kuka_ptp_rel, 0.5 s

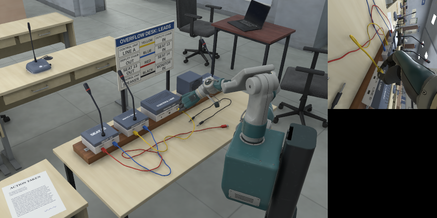R joints 18 94 -41 80 -27 37 51, 500 -548 127, 57 -26 -78, 41 91 0, 2, tips 16 35 123, 16 60 124, 7 45 63, -10 43 56, -22 42 51. Torso joints 650. Base. Camera -28 891 1128, 34 -77 -55, -91 -41 0

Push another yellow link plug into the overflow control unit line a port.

PTP_REL {A1 4.35, A2 -8.15, A3 4.57, A4 -7.22, A5 -13.12, A6 6.53, A7 5.80}
GRIP(0.0)
